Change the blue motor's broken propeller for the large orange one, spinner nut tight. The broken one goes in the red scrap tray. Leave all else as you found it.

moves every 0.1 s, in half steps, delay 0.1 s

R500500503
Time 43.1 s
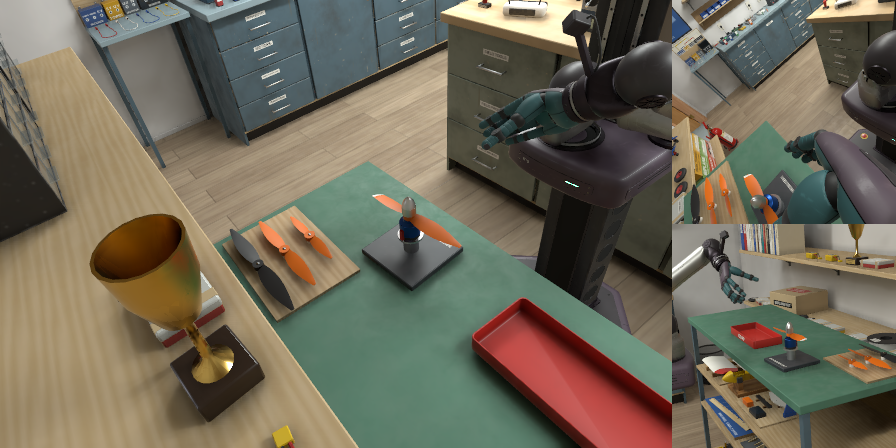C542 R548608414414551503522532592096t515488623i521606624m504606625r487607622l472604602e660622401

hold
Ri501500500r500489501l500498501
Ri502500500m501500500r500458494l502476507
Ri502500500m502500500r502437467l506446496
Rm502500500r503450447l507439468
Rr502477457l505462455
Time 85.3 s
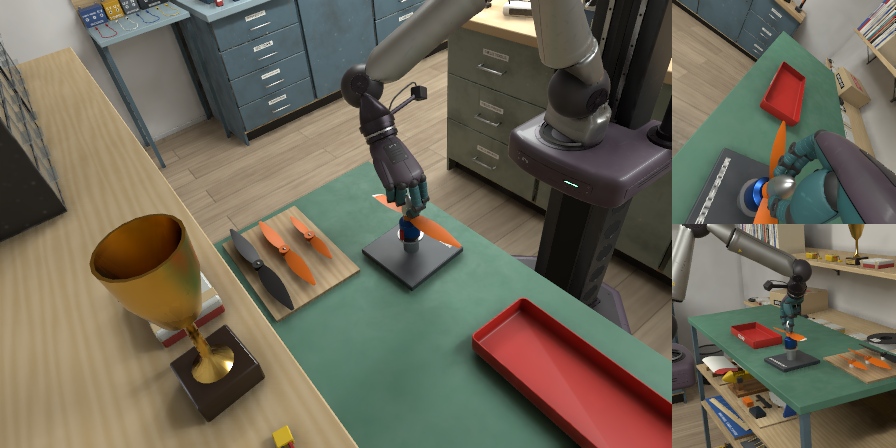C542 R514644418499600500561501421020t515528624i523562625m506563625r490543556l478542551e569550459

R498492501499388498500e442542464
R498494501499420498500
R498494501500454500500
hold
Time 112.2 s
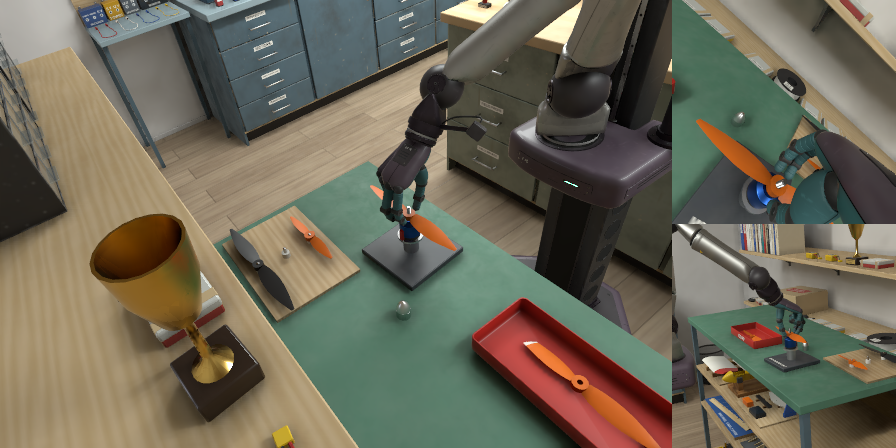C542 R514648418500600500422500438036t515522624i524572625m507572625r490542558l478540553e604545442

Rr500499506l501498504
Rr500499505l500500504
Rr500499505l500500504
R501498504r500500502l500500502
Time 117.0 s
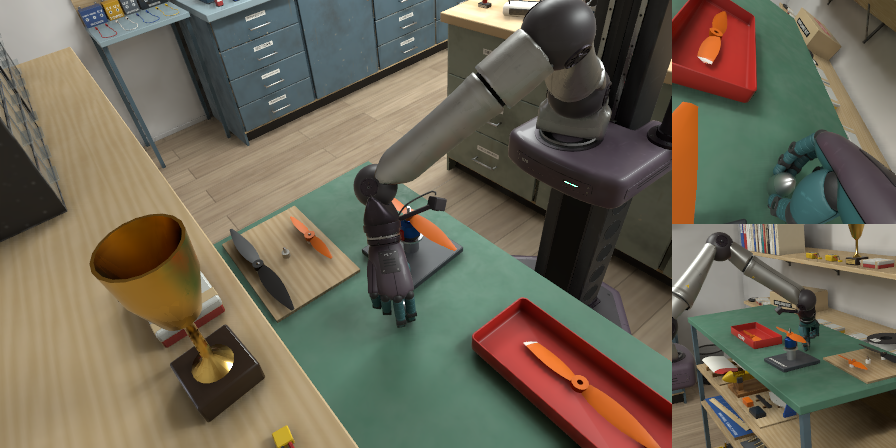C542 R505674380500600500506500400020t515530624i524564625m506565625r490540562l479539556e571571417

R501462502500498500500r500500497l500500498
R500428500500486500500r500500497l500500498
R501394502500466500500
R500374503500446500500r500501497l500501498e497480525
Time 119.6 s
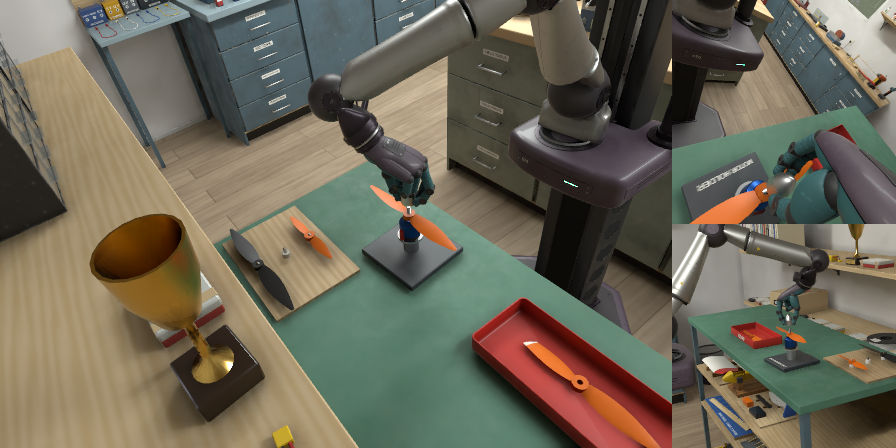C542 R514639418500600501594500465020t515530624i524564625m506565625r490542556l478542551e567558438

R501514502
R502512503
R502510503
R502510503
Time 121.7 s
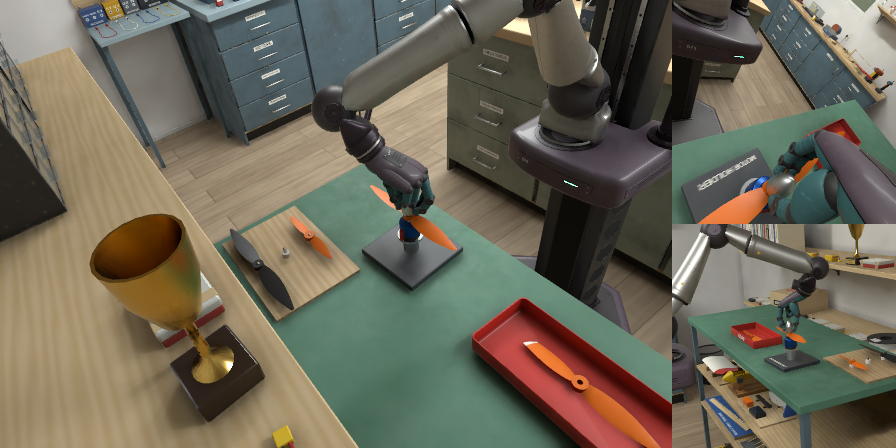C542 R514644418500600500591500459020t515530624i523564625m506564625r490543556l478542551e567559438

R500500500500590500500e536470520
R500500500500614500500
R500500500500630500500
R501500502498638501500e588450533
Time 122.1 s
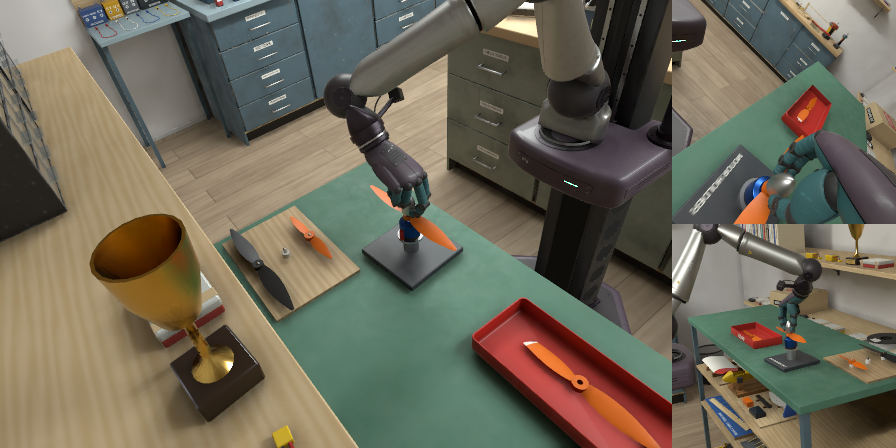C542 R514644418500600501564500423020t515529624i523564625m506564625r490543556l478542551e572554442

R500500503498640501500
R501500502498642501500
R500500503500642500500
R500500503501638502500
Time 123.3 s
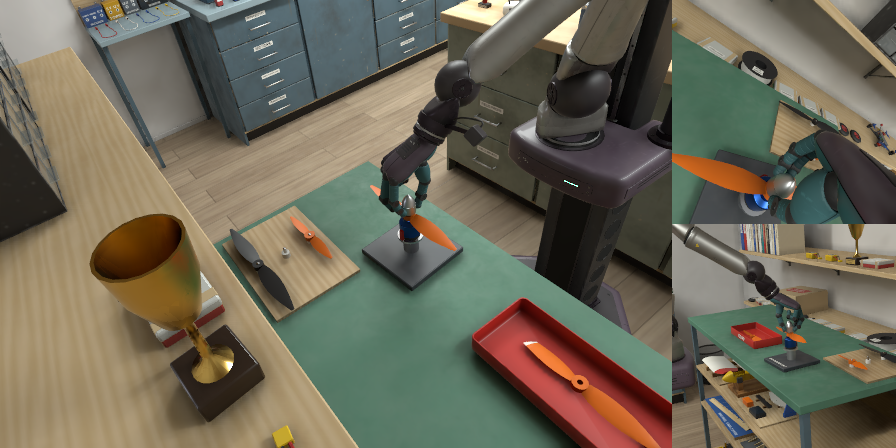C542 R514645418501600499404501472020t515529624i523563625m506563625r490543556l478542551e612545441

R500498500501612502500e570624335
R500500503503624500500e546648336
R500500503503634500500
R500500503504640499500
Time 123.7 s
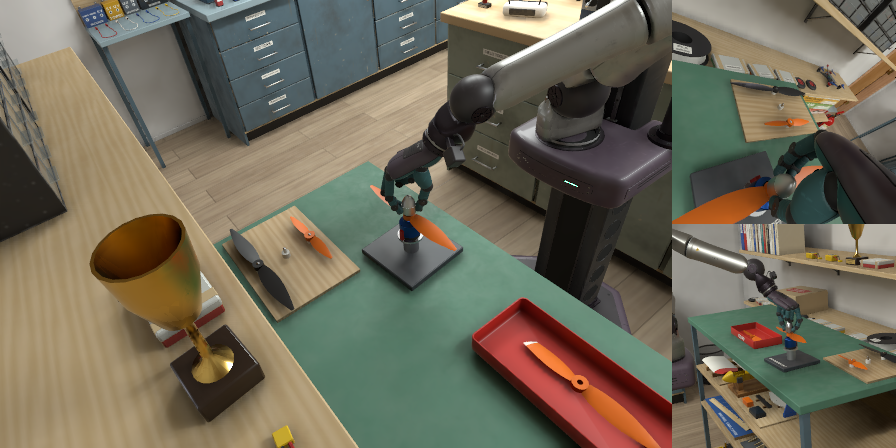C542 R514644418501600498408501539020t514529624i523563625m506564625r490543556l478542551e625569408

R500500503503642500500
R500500503503642500500
R500500503503640498500t503514496i499495498m500493497
R500500503503622498500t501505499i500498499m500497499
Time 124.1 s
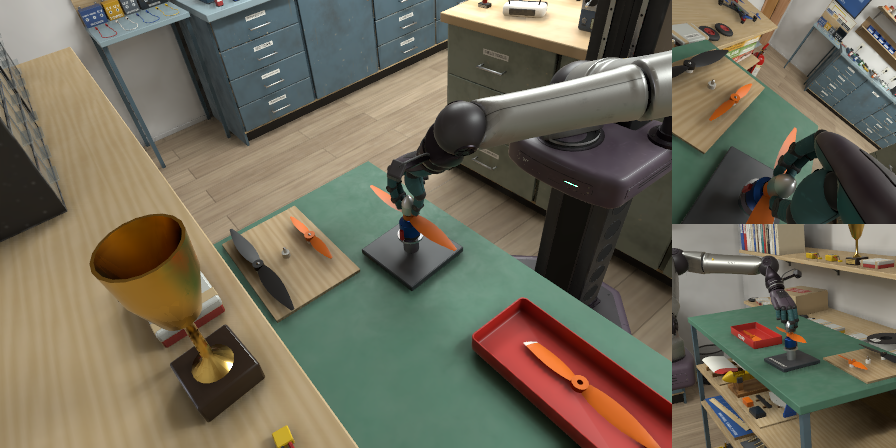C542 R514644418499600499463501593020t513529624i523563625m506564625r490543556l478542551e614590393

R501500502502596496500t500499500i500501500m500501500e403548482
R501498502500544497500t501497500i500503500m500502500
R502500503500488497500t501495500i500505500m500504500
R502500503500432497500
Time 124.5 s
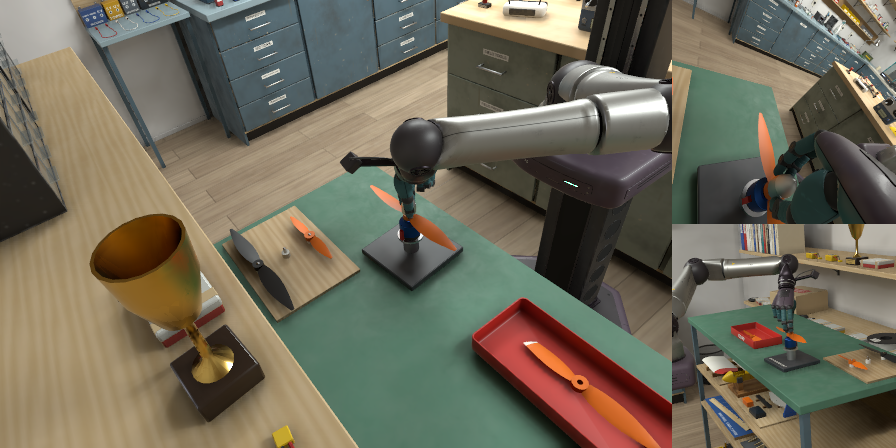C542 R514644418499600500509500600025t513527624i523565625m506567626r490543556l478542551e604595391

R502500503502392499500i500502500
R502498503502368499500t501499500r500500503l500499503e611426543
R502498503502358499500i500501501r500500504
R502498503503356500500t501500500r500499504l501498506
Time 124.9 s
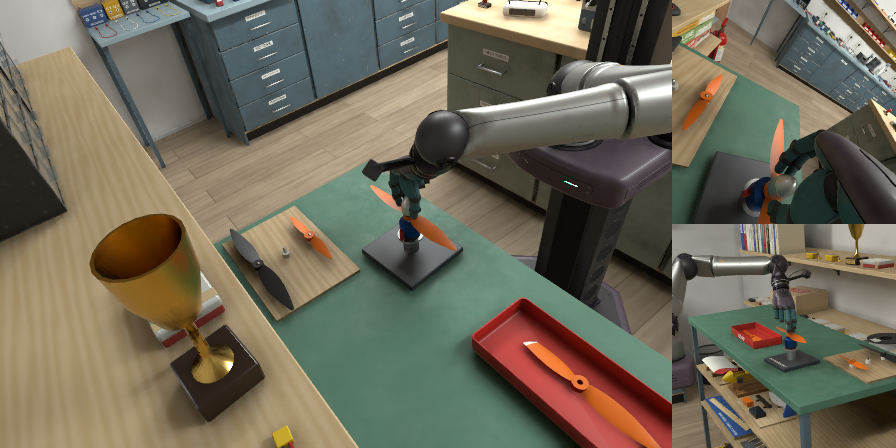C542 R514644418500600499462501592030t513524624i524568625m506570626r490543557l478541552e615588394

R502500503501358502500t501500500r500497504
R502500503501364502500i500501500r500497504l500500503
R502502503501374502500r500498503l500500502e463340675
R501502502500384503500r500500502l500500502
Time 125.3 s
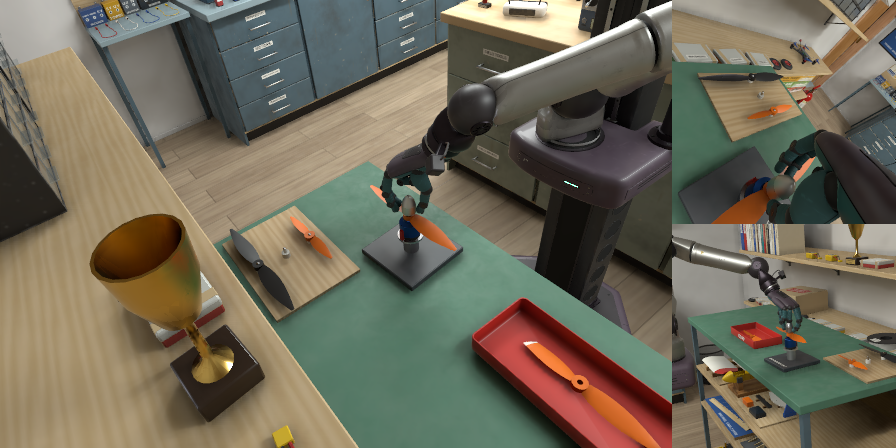C542 R514644418501600500404501529031t515524624i524570626m506570626r490540563l478540558e622558420

R501502502500398503500r500500502
R501498502500408503500e415420671
R501494502500416503500e426450640
R500492503498420501500
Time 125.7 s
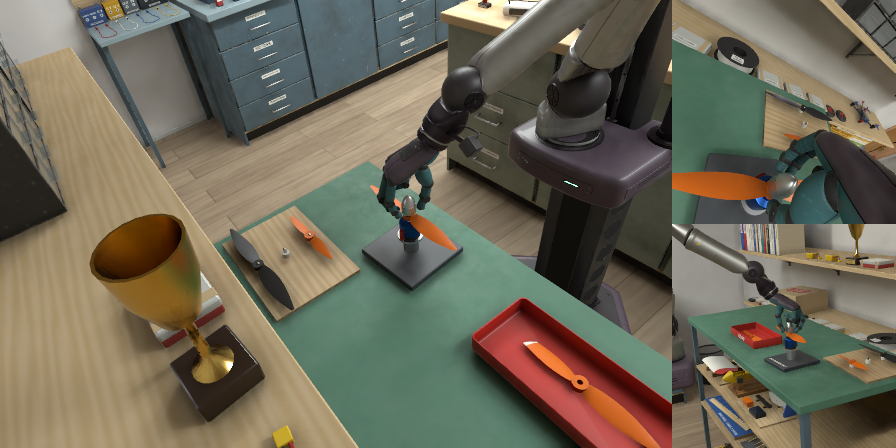C542 R514646418502600501402502478031t515524624i524570626m506570626r490540565l478539559e612545442

R500492503498424501500e446484574
R500492503497426502500e455494543
R500494500497426502500
R500496500497414502500
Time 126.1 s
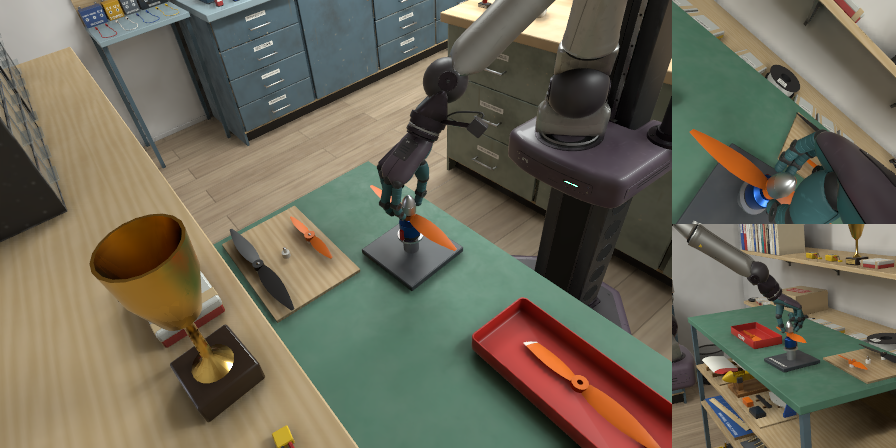C542 R514645418501600501424501435031t515524624i524570626m506570626r490540565l478539559e601541457

R500498500498392501500
R498498501497370500500
R498498501497358500500
R500498503499354498500e389546451
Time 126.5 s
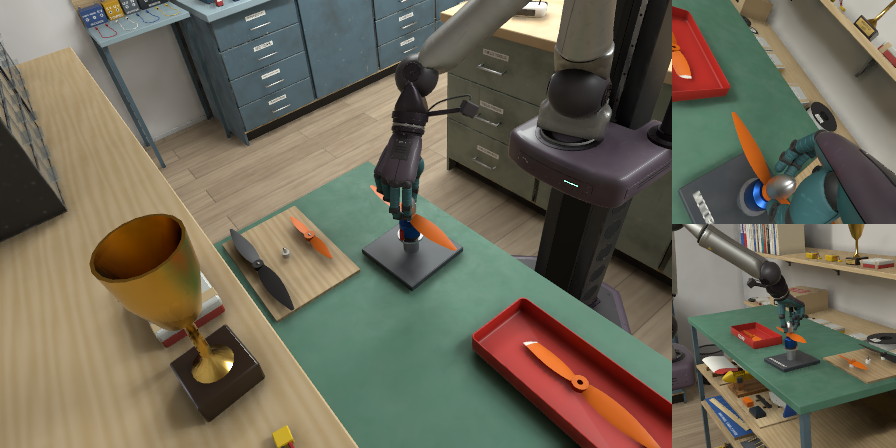C542 R514645417500600501465501406031t515524624i524570626m506570626r490540565l478539559e592543454

R502500506499354498500
R502500506500354497500
R502502506500354497500e410558458
R502500506502366496500t500504500i500494500m500494500
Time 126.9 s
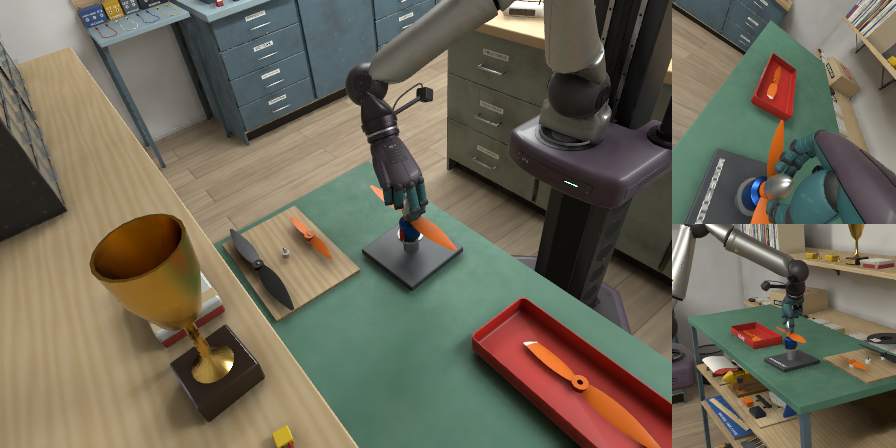C542 R514644417499600500553501415031t515524624i524570626m506570626r490540565l478539559e572552446

R501500504502386496500
R501500504503420498500t500504500i500494500m500494500
R501500504502454499500t500504500m500494500
Rt500503499i500497499m500498499
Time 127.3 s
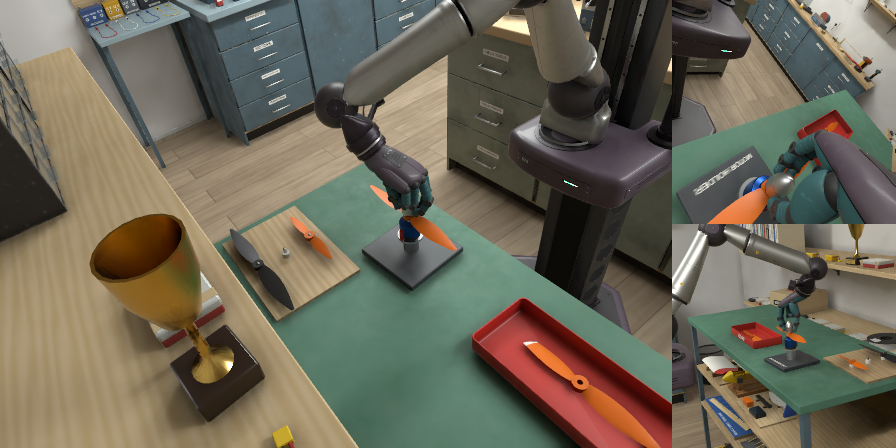C542 R514644417500600500590500457023t515527624i524565626m506565626r490540565l478539559e566557442

Rt501509498i499494498m500496498r500501498l501500498
Rt501515495i499491497m500493496r500500497
Rt501516495r500500497l501500497
R501498504500504500500i499490498m500491497r500500497
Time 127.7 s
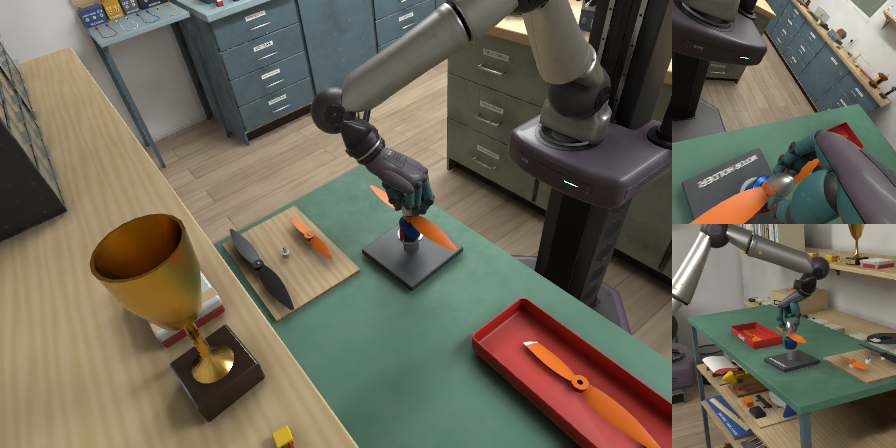C542 R514644417500600500594500465020t515529624i524564625m506563625r490540563l479539558e565558442

R501498504500524500500t502515496i498490497r500500497l501500498
R501498504500550500500r500500497l500500498e516488508
R501500504500586500500r500500497l500500498
R500500503501614502500
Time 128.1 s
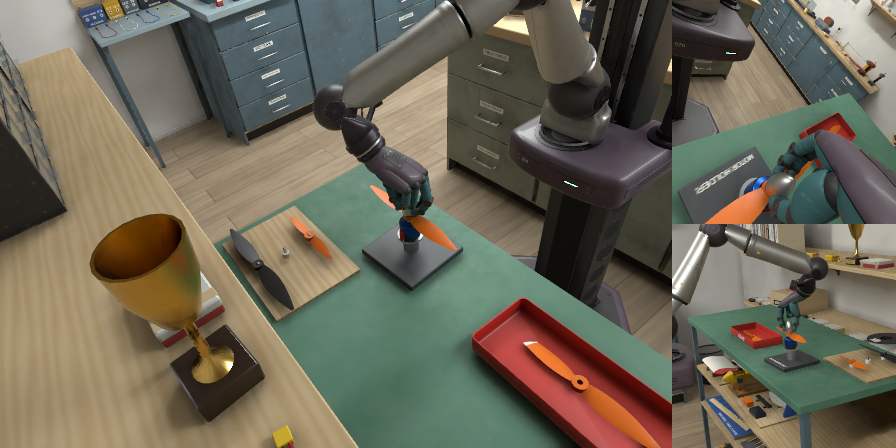C542 R514644418500600500587500451019t514529624i524563625m506563625r490540560l479540555e566557442

R500498503500634500500r500501498l500501498
R500498503498644501500e585446535
R501498504498648501500
R502498503498648501500m499493497r500501499l500501498
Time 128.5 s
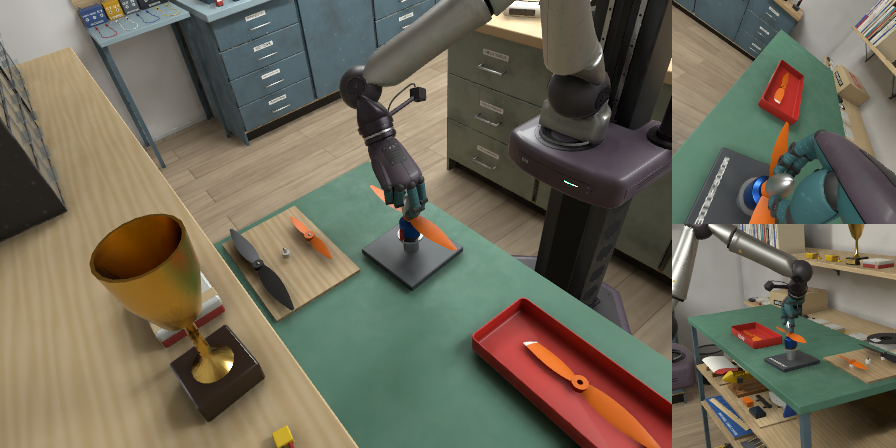C542 R514645418500600501523501403019t515528624i524563625m506562625r490541558l478541553e579548448

R502500503498648501500
R502500503498644501500
R502500503498628501500t503517495i499492498r499501499
R502500503498608501500
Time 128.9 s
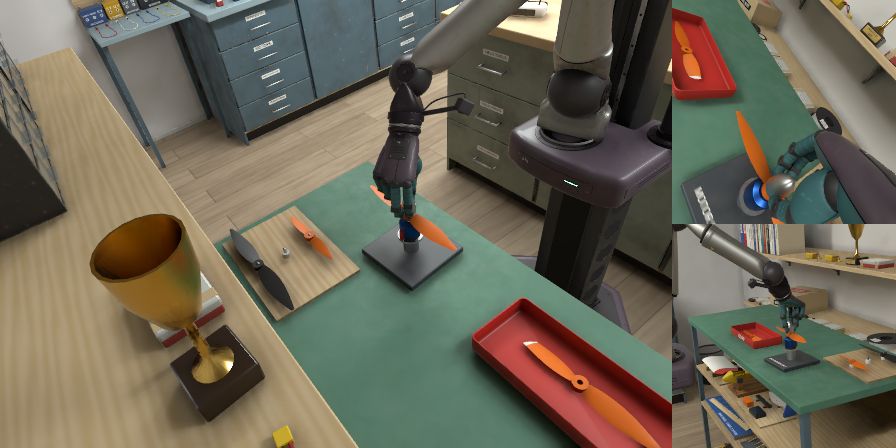C542 R514645418501600501454501411019t515528624i524563625m506562625r490541557l478541551e592543454

R501500502500590503500e556494505
R503500500501582502500
R502500499501578502500
R502500499500576503500e555514430
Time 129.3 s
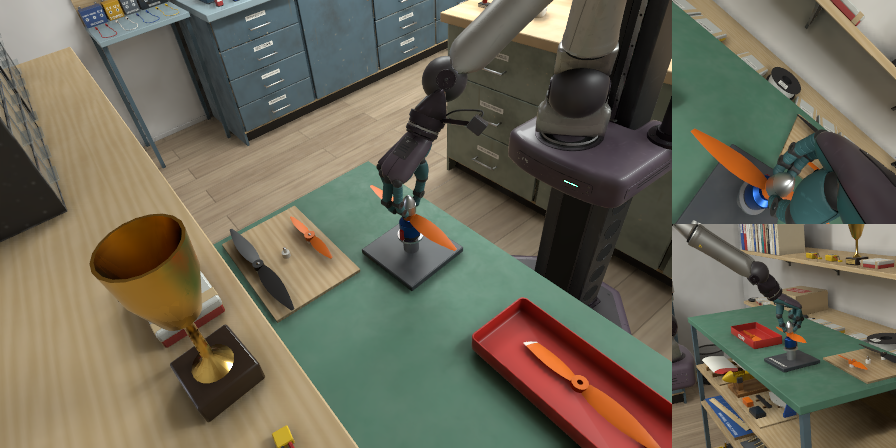C542 R514645418501600501415501447019t515529624i524564626m506562625r490542556l478541551e603541456

R500500500500574503500
R500500500500578503500e574548373
R499498498501592502500e580574345
R499498498501608502500e579600331
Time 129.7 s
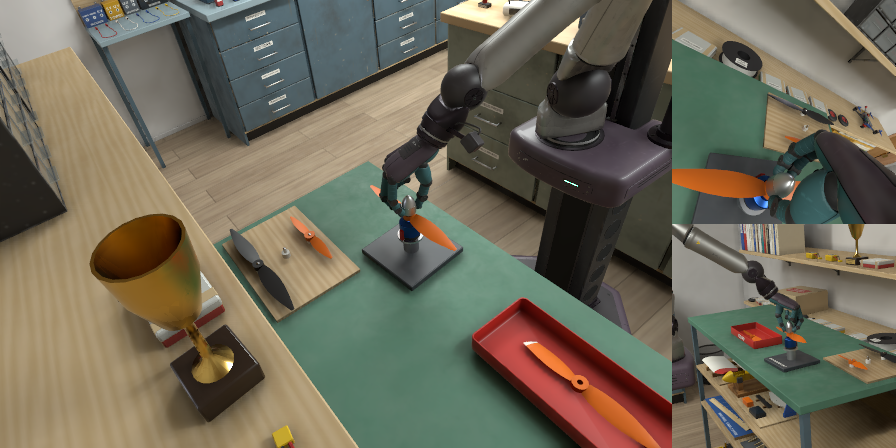C542 R514645418501600500401501486019t515529624i524563625m506562625r490542556l478541551e612544443

R499498498501624502500
R499498498502636503500
R499498498502644503500
R497498500501646502500
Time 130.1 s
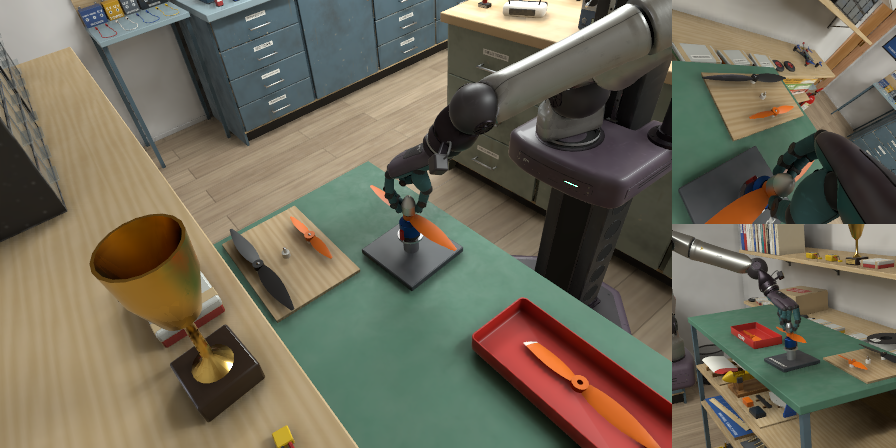C542 R514645418501600500415501552019t515529624i524563625m506562625r490542556l478541551e623562415

R497498500501648502500
R498500501500646500500t503513497i499493498m500494498r500501500
R498500501502628499500t501505499i500497499m500498499
R498500501502600499500t501499500i500501500m500501500r500499500
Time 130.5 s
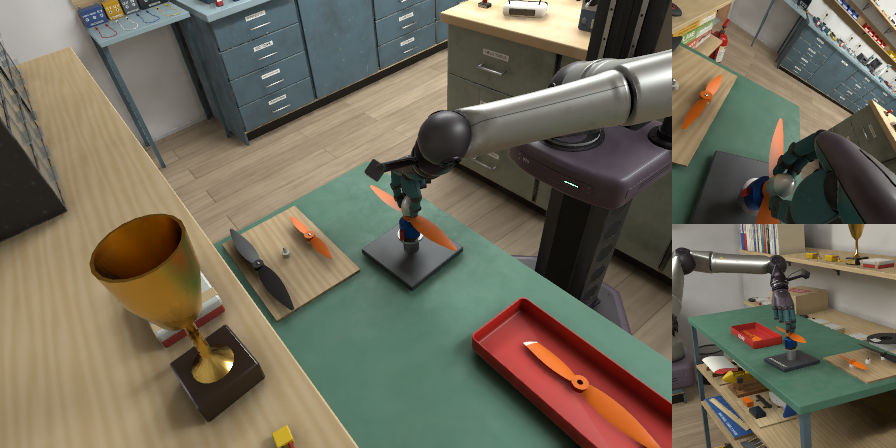C542 R514645418499600500480500598020t513528624i524563625m506562625r490542556l478541551e613584396

R498498501502544499500t501497500i500503500m500503500r500499500
R498498501500490500500t502496500i500505500m500504500
R501498502499432498500t501496500i500505500
R502498503499392498500t500499500
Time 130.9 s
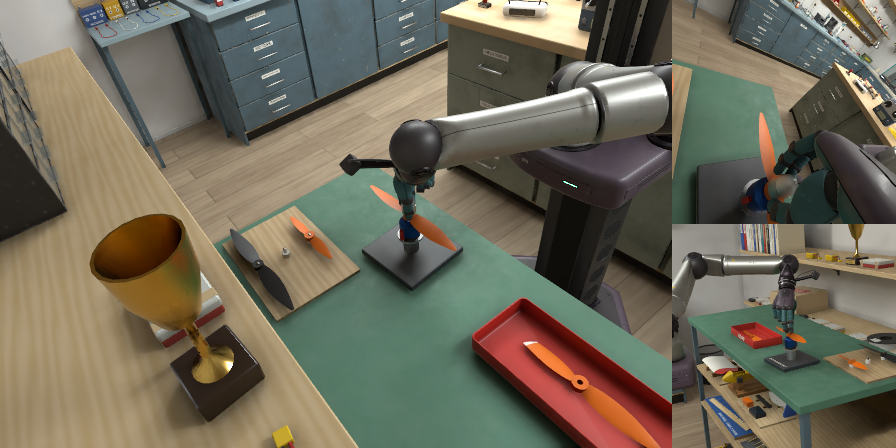C542 R514645418500600500496500600029t514524624i524568625m506567626r490542556l478541551e606588394

R502498503500368500500i500502500m500503500r500500503l500500502e607420551
R502498503500358500500r500499504l500499503
R501500502501354502500t501500500m501502500l501498506
R502500503501354502500r500499506
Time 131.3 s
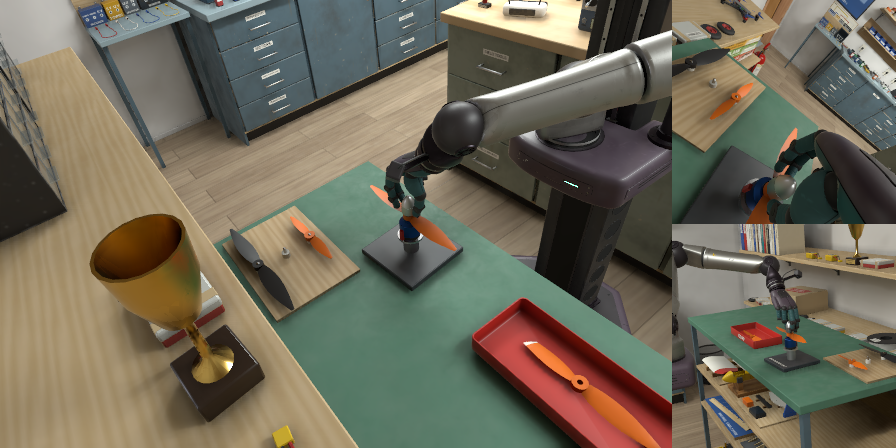C542 R514644418501600499429501570031t514524624i524570625m506570626r490541560l478540554e621572405

R502502503501358502500l500500503
R502502503500364503500r500500504l500500502
R503502500500380503500r500500502l500500502
R502498499498400504500e421416679
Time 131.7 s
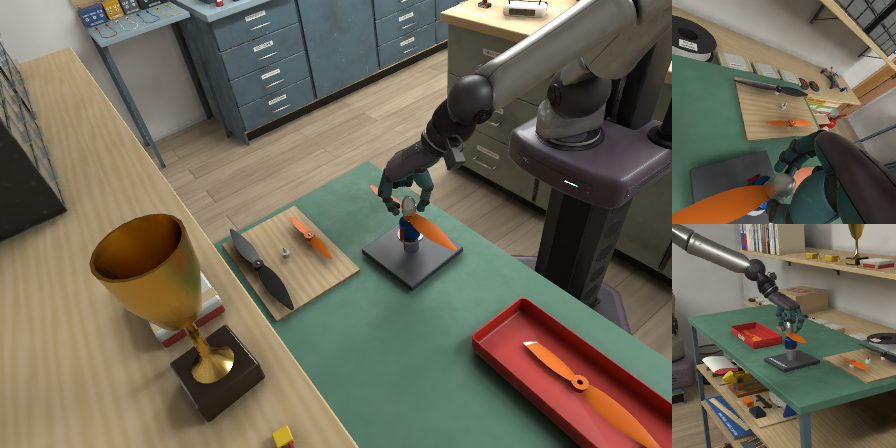C542 R514645418502600501400502501031t515524624i524570625m506570626r490540565l478539558e615548435

R502494499498416504500r500500501e431448644
R500494500497426502500e441470611
R500494503498428501500
R500494503498430501500
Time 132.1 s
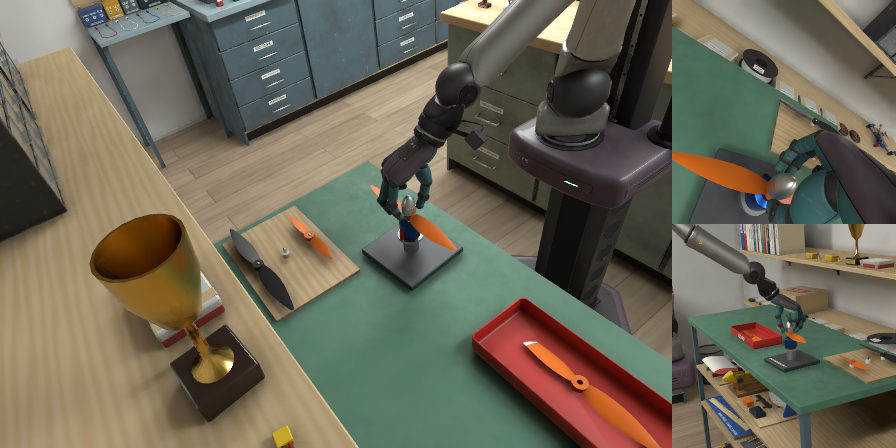C542 R514646418501600501408501462031t515524624i524570625m506570626r490540566l478539559e607542451

R500492503498428501500
R501494502498428501500
R500494500498418501500
R500496500498398501500e437514478
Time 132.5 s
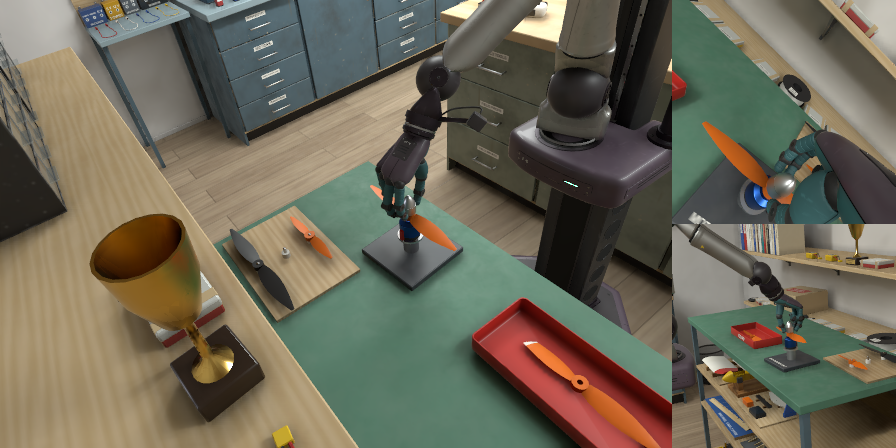C542 R514645418501600501430501429031t515524624i524570625m506570626r490540566l478539559e600541460

R498498501497376500500
R498498501497362500500
R500500503497356500500
R501500504499354498500
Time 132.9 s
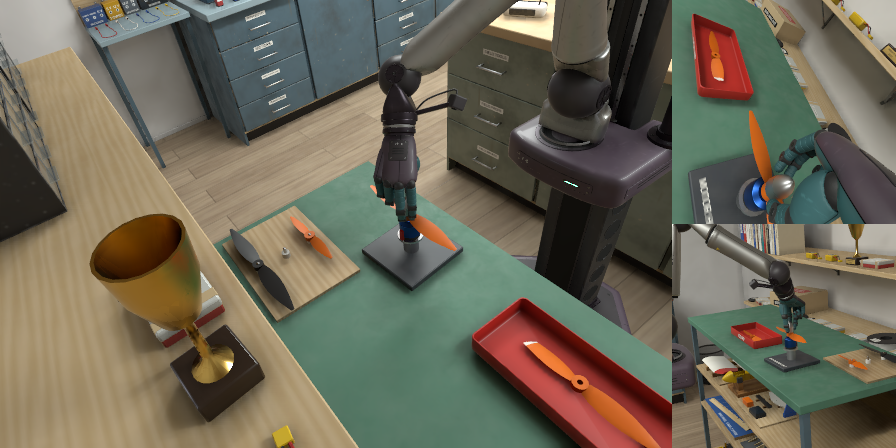C542 R514644417499600501500501400031t515524624i524570625m507570626r490540566l478539559e584545454

R502500506499352498500e394554458
R502500506500352497500
R502502506500362497500t500504501i500495500m500494500
R501502504502384496500
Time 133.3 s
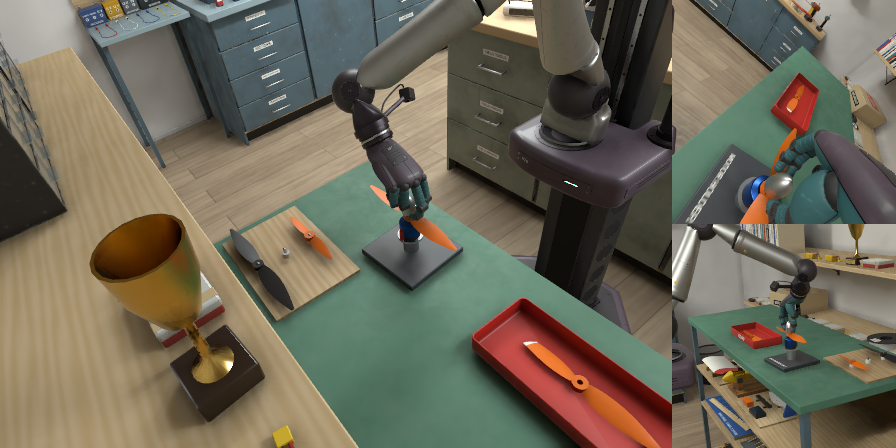C542 R514644417499600499573500432030t515524624i524569625m507569626r490540566l478539559e569553448

R501500504503412498500t500505500i499494500m500494500
R502500503503448498500t500506500i499494500m500494500
Rt500506500i500499500m500499500
R501500504t500504499i500497499m500498499
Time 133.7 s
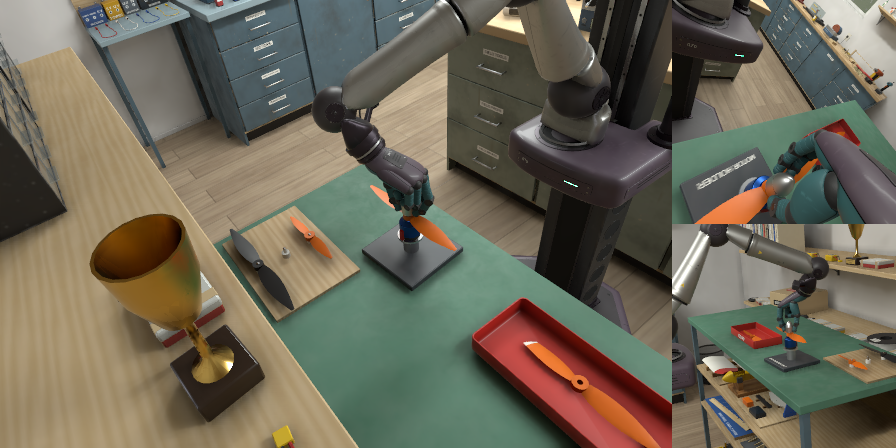C542 R514644417500600500593500464021t515528625i524565626m506563626r490540566l478539559e564557445

R501500504500498500500t501510497i499494498m500495498r500500498l501500499
Rt502516494i498490497m499492496r500500497l501500497
Rt502517494i498490497m499491496
R501500504500502500500r500500497
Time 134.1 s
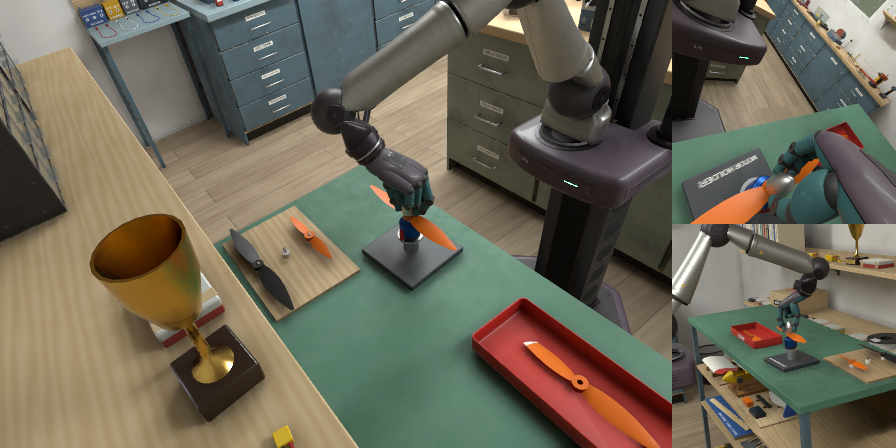C542 R514645418500600500594500465019t515530624i524565626m506563625r490540563l479540557e563557445

R500498503500518500500i499490497r500500497l501501498
R500498503500542500500l501501498
R501498502501578502500r500500497l500500498e531476517
R502498503501610502500l500500498
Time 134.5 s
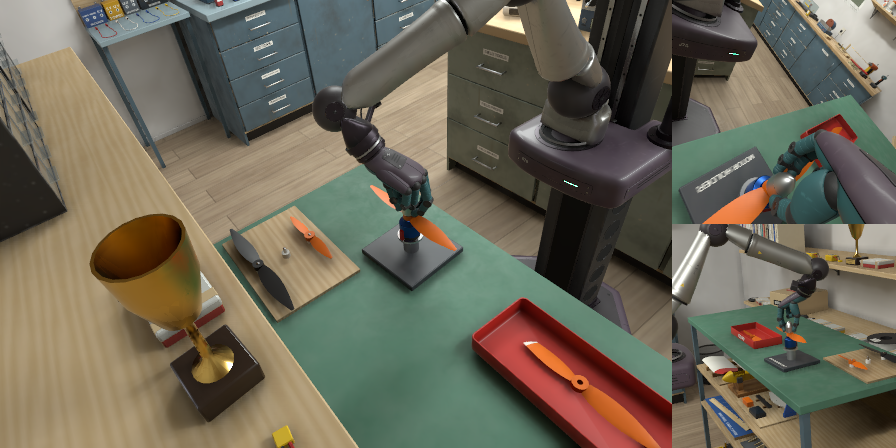C542 R514645418500600500588500453019t514530624i524565626m505562625r490540561l479540555e564557446

R502498503500632500500r500501497l500500498
R501498502498642501500
R501498502498646501500r500501498l500501498e598448533
R501498502498648501500
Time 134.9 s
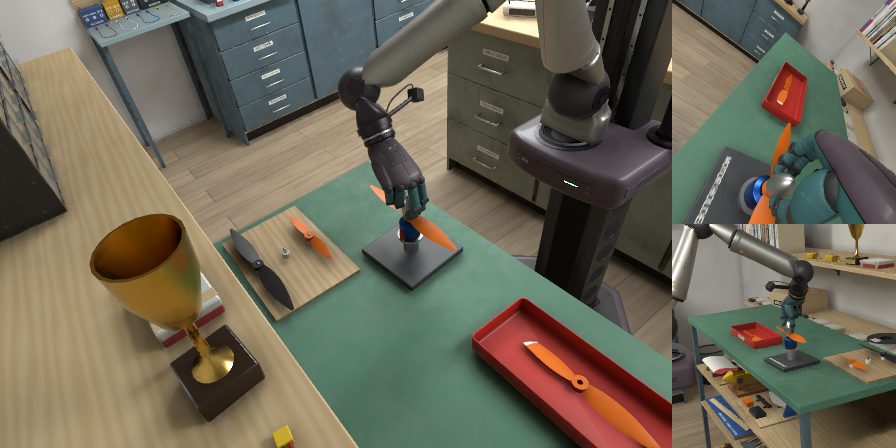C542 R514645418500600501536501407019t514530624i524564625m505562625r490541558l479540552e574550451

R501498502498648501500
R501498502498646501500t504517495m500494498r500501499l500501499
R502498503498628501500
R502498503500606503500
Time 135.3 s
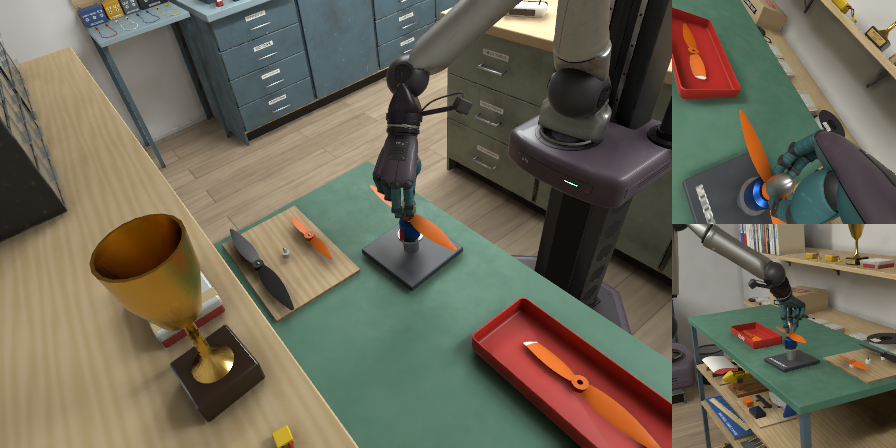C542 R514645418501600501457501410019t514529624i524564625m505561625r490541556l478542551e591543456

R501498502500586503500r499502499
R503500500500578503500
R502500499500572503500
R502498499500570503500
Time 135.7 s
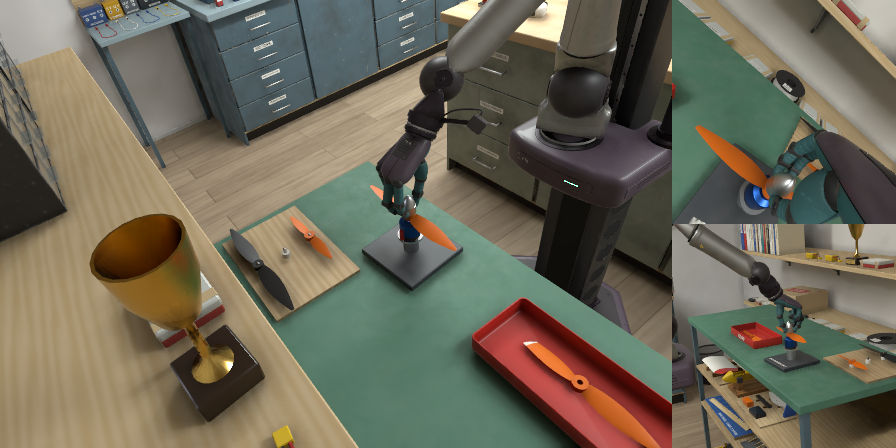C542 R514645418501600501418501442019t514530624i524564625m505562625r490543556l478542550e600540459

R502500499500566500500
R500498500500566500500e551520418
R500500500501574502500
R500500500501594502500
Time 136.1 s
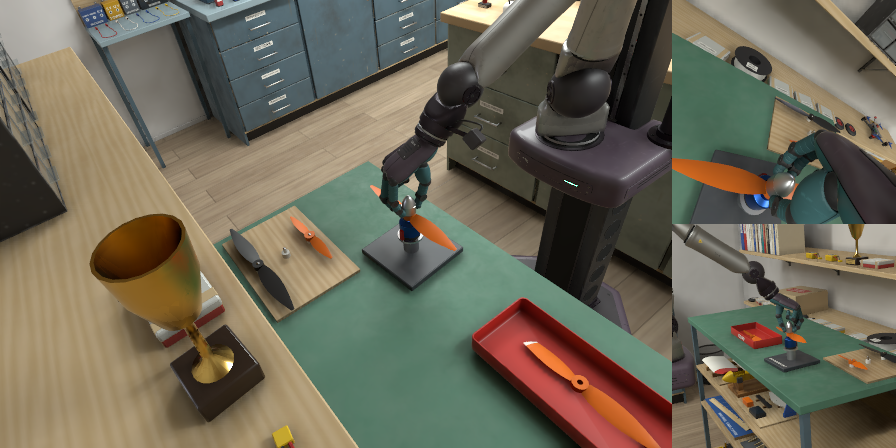C542 R514645418501600500402501482018t514530624i524564625m505562625r490543555l478542550e610543447

R499498498502614503500e588602306
R499496498502630503500
R499496498502640503500
R499496498501646502500
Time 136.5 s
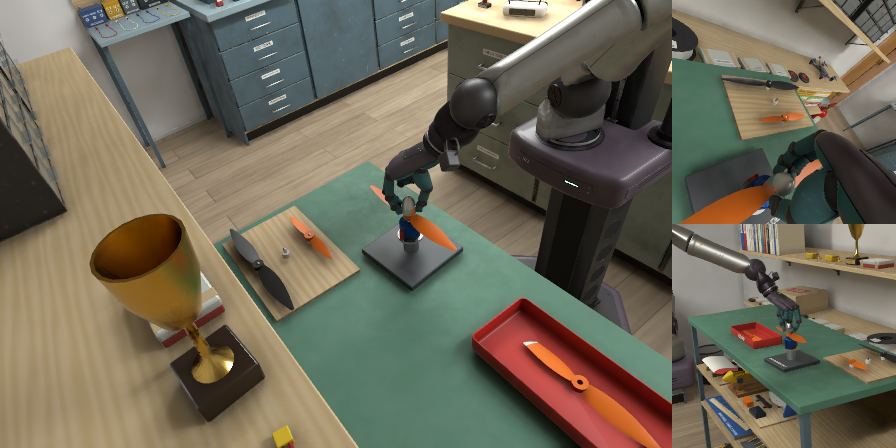C542 R514645418501600500412501547019t514529624i524564625m505561625r490543555l478542550e621561416

R497498500501646502500
R497498500501648502500
R497498500501642502500t504512497i498493498m500496498
R497498500502622499500t502504499i500498499m500499499
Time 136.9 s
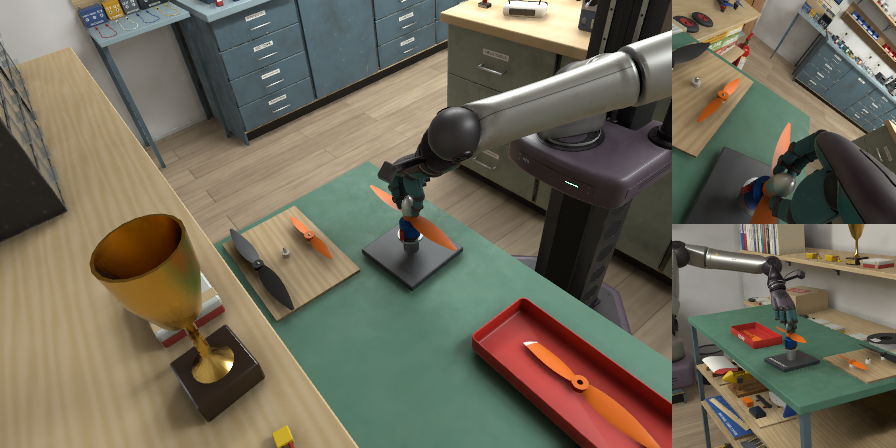C542 R514645418500600500465500594019t513529624i524564625m505562625r490543555l478542550e616577401

R498498501502590499500t501499500i500502500m500501500
R498498501500534497500t501497500i500504500m500503500
R500500503499478498500t502495500i500506500m500505500
R501500502499422498500t502495500i500504500m500506499r500499502l500499501e568466516
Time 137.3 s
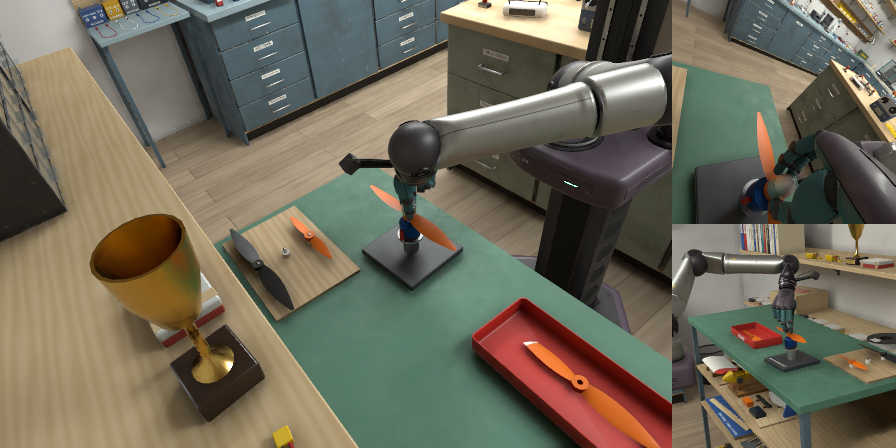C542 R514645418499600501508499600025t513526624i524567625m505565626r490543555l478542550e603587395

R502500503499386498500t502497500m501505500r500498506l501498505
R502498503500364500500t501500500m501502500r500498504l501497505
R502498503500356500500r500498506l501498506
R501500502501352502500r500499505l500500503
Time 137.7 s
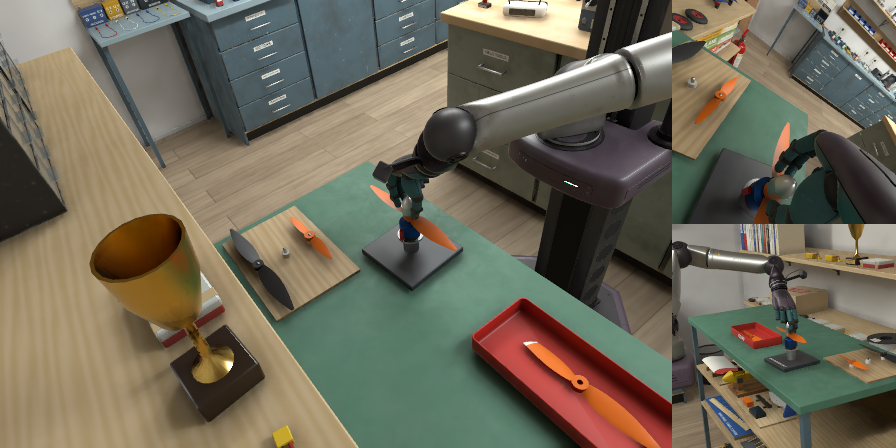C542 R514645418500600499450501586032t515523624i524570625m506570625r490541560l479539555e615578400

R501500502501354502500r500499505l500500503
R501502502501358502500r500500502
R503504500501364502500r500500501
R503502500500382503500l501500501
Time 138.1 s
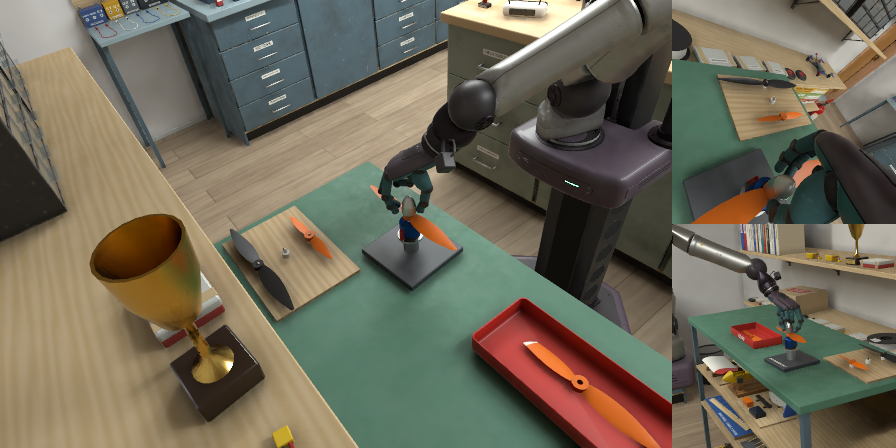C542 R514645418502600501401502514031t515524624i524570625m506570625r490540565l478539559e617550430

R503496500498404504500e426432666
R503492500497420502500e440460629
R501492502497430502500e450478596
R500494503498432501500e455488573
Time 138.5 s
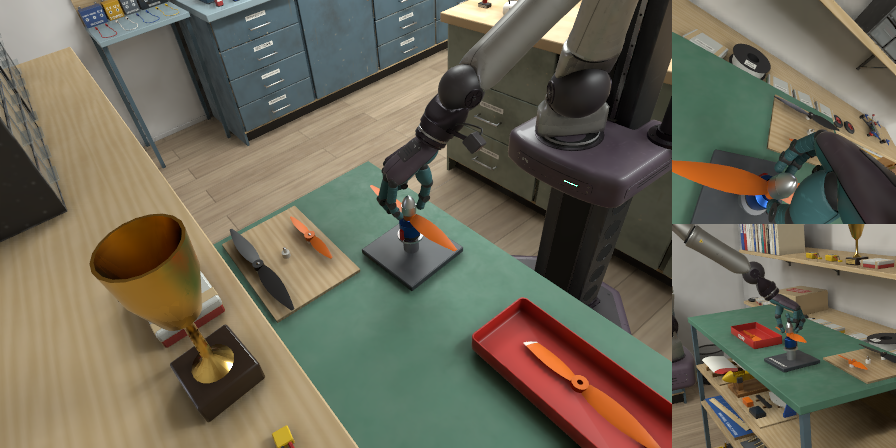C542 R514646418501600501405501469031t515524624i524570625m506570625r490540566l479539559e608542450

R500494503498432501500
R498494501498430501500
R500494500498430501500
R500496500498422501500
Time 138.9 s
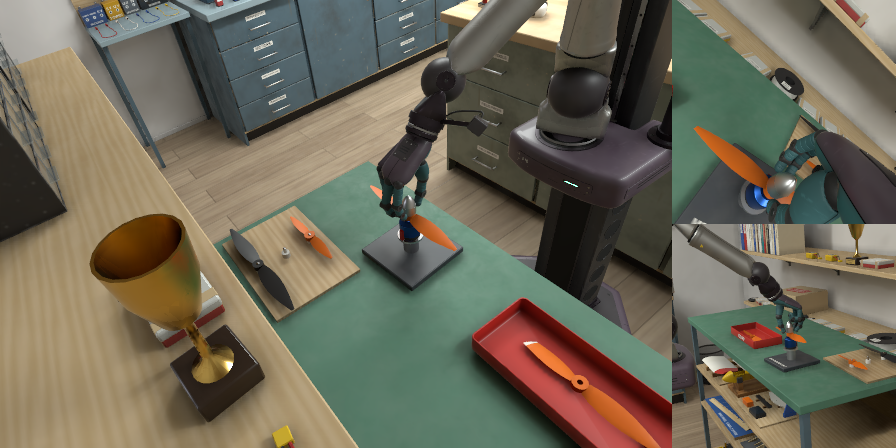C542 R514645418501600501426501432031t515524624i524570625m506570625r490540566l479539559e599541460

R500498500498402501500
R498498501498380501500
R498498501497364500500
R500498503497356500500e391540460
